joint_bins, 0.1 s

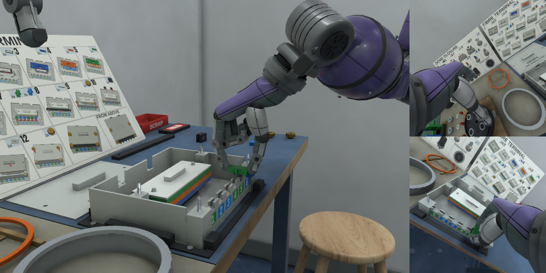R joints 24 14 -58 118 -16 -91 56, 333 19 63, 0 0 -100, 100 1 0, 16, tips 15 26 125, 15 68 126, 7 45 63, -10 42 56. L joints 64 91 -57 125 62 -55 43, 411 353 255, 0 0 -100, -100 0 0, 96, tips 15 12 123, 21 -106 124, 4 -106 125, -13 -107 122. Torso joints 510. Base. Camera 153 520 245, 41 -87 -25, -90 -43 -1

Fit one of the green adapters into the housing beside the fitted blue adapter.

128 128 128 127 128 129 128 1 128 128 128 128 128 128 128 128 128 128 128 128 128 128 128 128 128 128 128 255 128 128 128 128 128 128 128 128 128 128 128 128 128 128 128 128
